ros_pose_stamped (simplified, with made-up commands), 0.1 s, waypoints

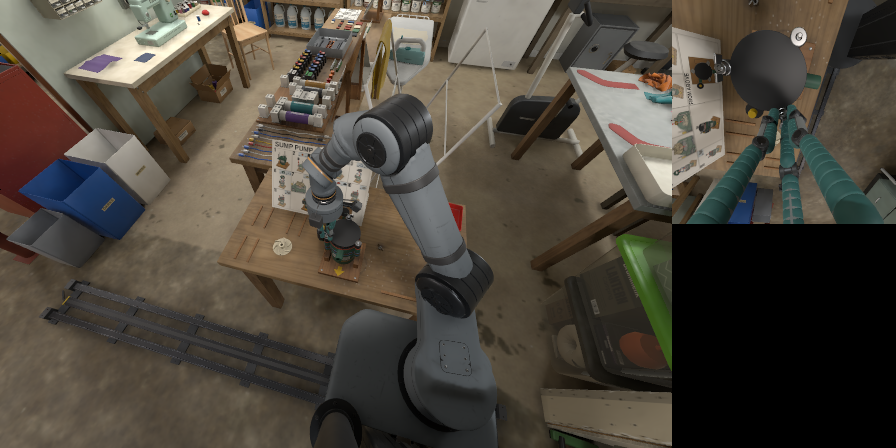R 398 318 214, 0 -1 -100, -60 -80 1, 15. Base. Head 15 57. Camera 7 186 914, 52 14 -84, 25 -97 0
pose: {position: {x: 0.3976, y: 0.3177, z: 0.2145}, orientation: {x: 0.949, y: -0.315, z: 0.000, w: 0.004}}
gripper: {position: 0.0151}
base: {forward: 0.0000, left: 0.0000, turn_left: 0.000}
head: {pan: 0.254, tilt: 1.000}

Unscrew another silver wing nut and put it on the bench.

pose: {position: {x: 0.3984, y: 0.3182, z: 0.2154}, orientation: {x: 0.985, y: -0.170, z: -0.005, w: 0.003}}
gripper: {position: 0.0005}
base: {forward: 0.0000, left: 0.0002, turn_left: 0.000}
head: {pan: 0.248, tilt: 0.998}
